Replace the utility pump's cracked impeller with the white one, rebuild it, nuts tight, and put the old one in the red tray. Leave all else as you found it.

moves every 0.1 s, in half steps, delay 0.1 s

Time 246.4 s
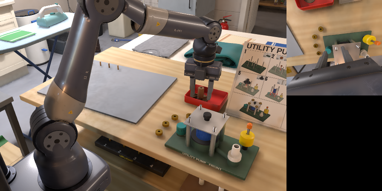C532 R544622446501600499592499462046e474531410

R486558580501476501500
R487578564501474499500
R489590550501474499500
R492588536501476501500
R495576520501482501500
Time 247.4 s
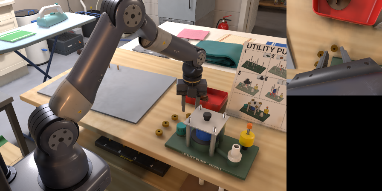C532 R540651466501600500600499491040e484543427

hold
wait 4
R500520497
R498540496
R500542497
R499530499
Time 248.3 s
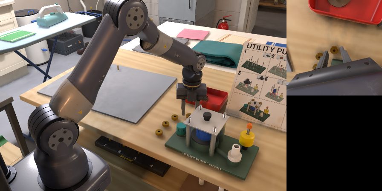C532 R540657466501600500600499491040e486545427

R499514499
hold
hold
R500498500500500500460
hold
hold
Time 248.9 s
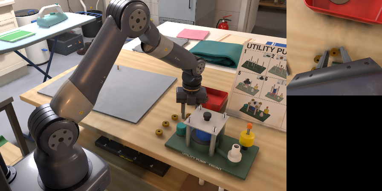C532 R540660466501600500600499491037e488547429

hold
hold
hold
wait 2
R499482499500494500500
R500462497500482500500
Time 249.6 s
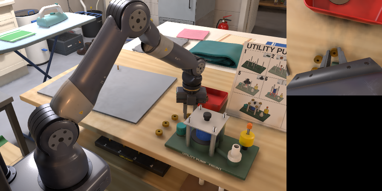C532 R540660466501600500600499492024e488547429

R500432492500452500500
R502410483500422500500
R504396469500404500500
R507396454500396500500
R509396443500392500500
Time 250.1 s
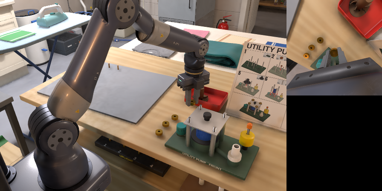C532 R541638461501600500585499552024e481539422

R509404437499394501500
R510422430499402501500
R511444429500412500500
R507478442500432500500
R505506459499452499500
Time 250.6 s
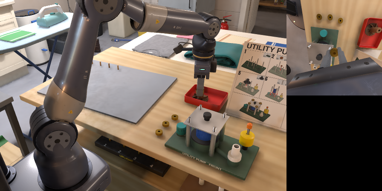C532 R544618444501600501512499599024e473530410

R503524479499470499500
R500532492500482500500
R500522500500492500500
hold
hold
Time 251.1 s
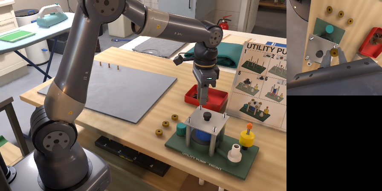C532 R545623440501600500491500600024e474530408

hold
R499500499
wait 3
R497506500500498500500
R497512500
R497514500
R499512499
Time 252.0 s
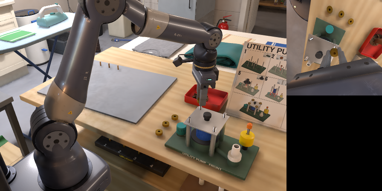C532 R545625440501600500491500600024e474531409

R500512500
R500510500
hold
R499500499
hold
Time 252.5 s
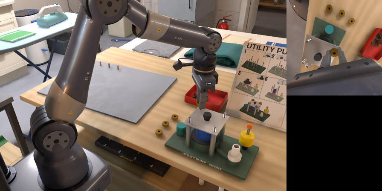C532 R544628440501600500490500600024e475531409

hold
R499508499
R499514499500508500500
R500512500500550500500
R500504500500596500500
R500502500500618500500
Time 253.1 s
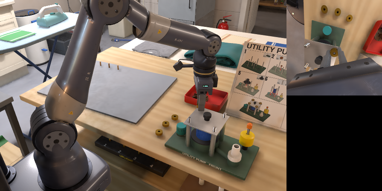C532 R545630440501600500516500599024e476532409

R500502500500618500500
R500502500500620500500
R500502500500620500500
R500502500500620500500
R499502499500620500500
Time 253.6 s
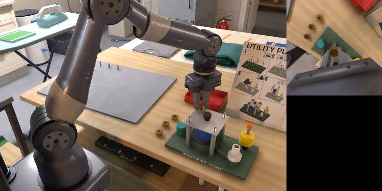C532 R545630440501600500596499529024e476532410

R499502499500620500500
R499502499500620500500
R499502499500618500500
R499502499500618500500
R499502499500620500500
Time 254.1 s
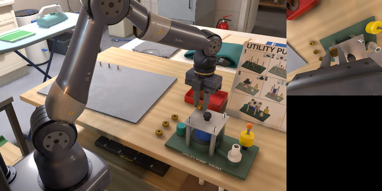C532 R545630440501600500568500427024e476532409

R499502499500622500500
R499502499500618500500
R499502499500620500500
R497502500500622500500
R497502500500620500500
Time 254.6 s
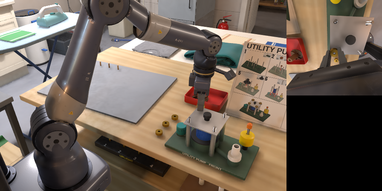C532 R545630440501600500464501407024e476532409

R497502500500622500500
R497502500500618500500
R497502500500620500500
R497502500500622500500
R497502500500622500500
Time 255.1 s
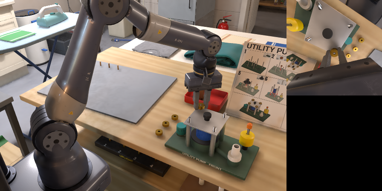C532 R545630440501600500400501493024e476532409

R497502500500616500500
R499502501500598500500
R499504501500576500510
R499504501500542500508
hold
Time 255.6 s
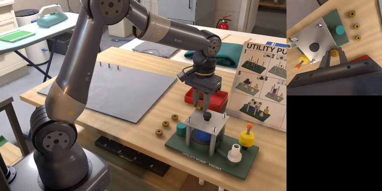C532 R544630440501600500431501572031e476532409

R499498499
R499498499500492500500
R499498499500450500500
R500498500500406500500
R499498499500386500500
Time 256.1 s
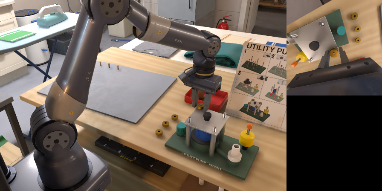C532 R544630440501600500416501555032e476532410

R499500499500380500500
R500500497500382500500
R501498499500380500500
R500498500500380500500
R497500500500382500500
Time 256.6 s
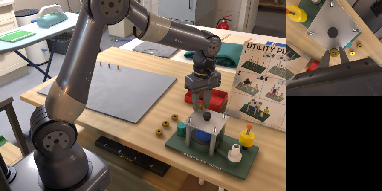C532 R545630440501600500414501449032e476532409

R499500499500380500500
R499498499499378501500
R500498500499380501500
R500498500500380500500
R499500499500382500500
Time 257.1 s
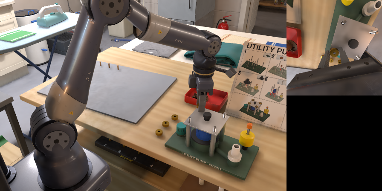C532 R545630440501600500509500400032e476532410

R499500499500382500500
R499500499500378500500
R499498499500380500500
R500498500500382500500
R500498500500380500500
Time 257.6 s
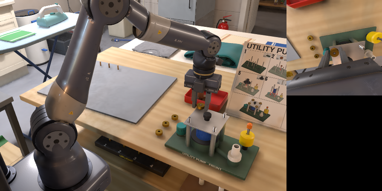C532 R544630440501600500593499464032e476532409

R499498499500380500500
R499498499500380500500
R499500499500380500500
R500500500500382500500
R500498500500382500500
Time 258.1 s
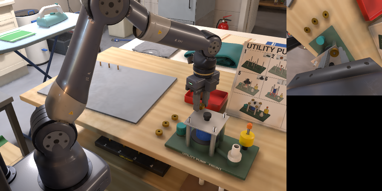C532 R544630440501600500572499569032e476532409

R499498499500386500500
R499500499500402500500
R499500499500424500468
R500498500500458500500
hold
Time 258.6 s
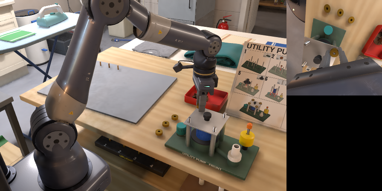C532 R544630440500600500493500600025e476532410

hold
hold
hold
R500498500501550499500
R500498500501600499500
R500498500500618500500
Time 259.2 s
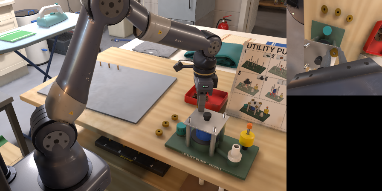C532 R544630440501600500516500599024e476532410

R500498500500618500500
R499498499500620500500
R499498499500620500500
R499498499499620499500
R499498499499620499500
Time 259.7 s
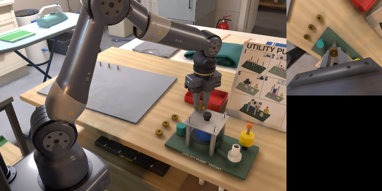C532 R545630440501600500596499529024e476532409

R499498499500618500500
R499498499500618500500
R499498499500618500500
R499498499500620500500
R497498500500618500500
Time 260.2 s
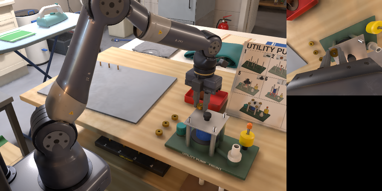C532 R545630440501600500568500426024e476532410

R497498500500620500500
R497498500500618500500
R497498500500620500500
R497498500500618500500
R497498500500618500500
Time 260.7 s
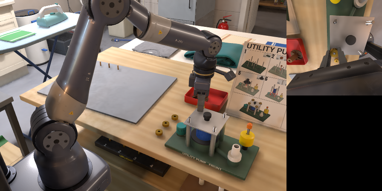C532 R545630440501600500462500407024e476532409

R497498500500618500500
R497498500500620500500
R497498500500620500500
R497498500500620500500
R499498501500620500500
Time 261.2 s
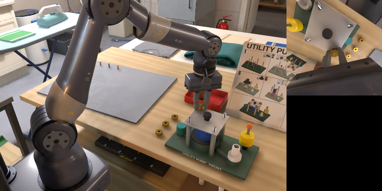C532 R545630440501600500400501492024e476532409

R499498501500618500500
R499498501500600500500
R499498501500576500510
R499498501500540500508
R500498500500512500500
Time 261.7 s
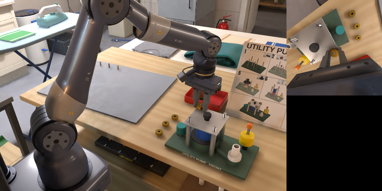C532 R544630440501600500431500572031e476532409

R499500499500502500500
R499500499500492500500
R499500499500450500500
R499498499500406500500
R499500499500384500500
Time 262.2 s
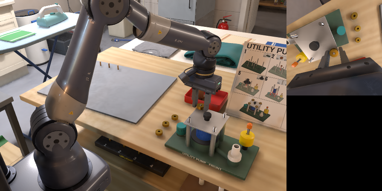C532 R544630440501600500416501555032e476532410

R500500500500380500500
R500500500500382500500
R499498499500382500500
R499498499500380500500
R499498499500380500500
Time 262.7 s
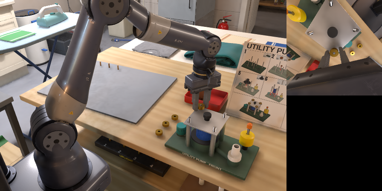C532 R544630440501600500414501449032e476532410

R499500499500380500500
R499500499500380500500
R500498500500382500500
R500498500500380500500
R499498499500380500500
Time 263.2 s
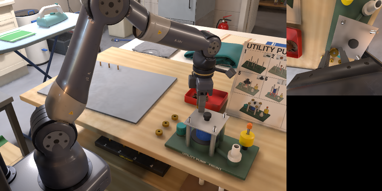C532 R544630440501600500509500400032e476532409

R499500499499382501500
R499500499500378500500
R500500500500378500500
R499498499500380500500
R500498500500380500500
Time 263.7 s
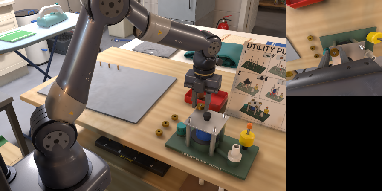C532 R544630440501600500594499465032e476532410

R500498500500382500500
R499500499500380500500
R499500499500382500500
R499498499500384500500
R500498500500382500500
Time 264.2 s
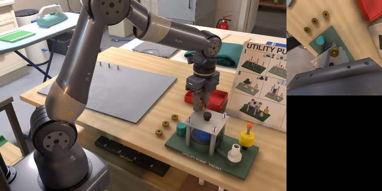C532 R544630440500600500573500569032e476532410

R500500500500384500500
R499500499500402500500
R499498499501426499468
R499498499501458499500
R499500499500486500500
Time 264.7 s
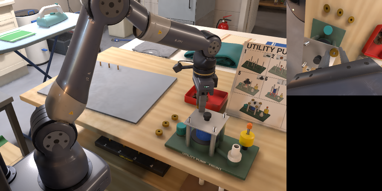C532 R544630440501600500493500600027e476532410

hold
R500500500500500500500
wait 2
R500500500500550500500
R500500500500600500500
R500500500500620500500
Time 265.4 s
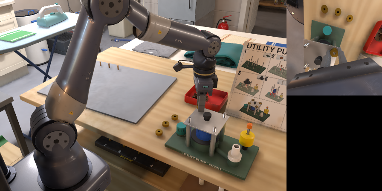C532 R544630440501600500516500599024e476532410

R500500500500618500500
R499500499500618500500
R499500499500618500500
R499500499500618500500
R499500499500620500500
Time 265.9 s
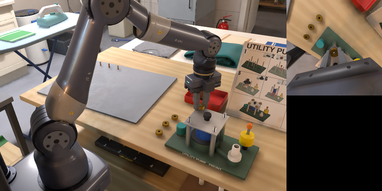C532 R545630440501600500596499529024e476532410

R499500499500618500500
R499500499500620500500
R499500499500618500500
R499500499500618500500
R497500500500618500500
